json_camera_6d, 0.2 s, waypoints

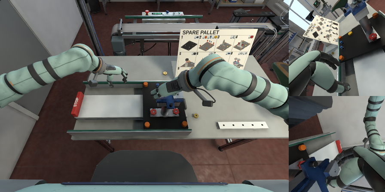R 68 -6 490, -8 15 99, -98 16 -10, 36, tips 12 16 104, 19 65 105, 5 64 105. L -120 -62 590, 0 54 84, -87 42 -27, 46, tips 13 -10 105, 20 -68 106, 5 -69 105. Base. Head 0 54. Camera 655, 0 -54 -84
{"right": {"position": [0.068, -0.006, 0.490], "rotation": [0.172, 0.976, -0.133, -0.982, 0.159, -0.100], "gripper": 0.036, "thumb": [0.012, 0.016, 0.104], "index": [0.019, 0.065, 0.105], "middle": [0.005, 0.064, 0.105]}, "left": {"position": [-0.120, -0.062, 0.590], "rotation": [0.498, 0.730, -0.468, -0.867, 0.419, -0.269], "gripper": 0.046, "thumb": [0.013, -0.010, 0.105], "index": [0.020, -0.068, 0.106], "middle": [0.005, -0.069, 0.105]}, "base": [0.000, 0.000, 0.000], "head": [0.001, 0.948]}

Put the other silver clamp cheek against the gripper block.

{"right": {"position": [0.069, -0.003, 0.495], "rotation": [0.211, 0.969, -0.129, -0.973, 0.195, -0.123], "gripper": 0.020, "thumb": [0.012, 0.026, 0.102], "index": [0.019, 0.063, 0.105], "middle": [0.005, 0.057, 0.103]}, "left": {"position": [-0.120, -0.062, 0.590], "rotation": [0.498, 0.730, -0.467, -0.867, 0.419, -0.269], "gripper": 0.046, "thumb": [0.013, -0.010, 0.105], "index": [0.020, -0.069, 0.106], "middle": [0.005, -0.069, 0.105]}, "base": [0.000, 0.000, 0.000], "head": [0.001, 0.948]}
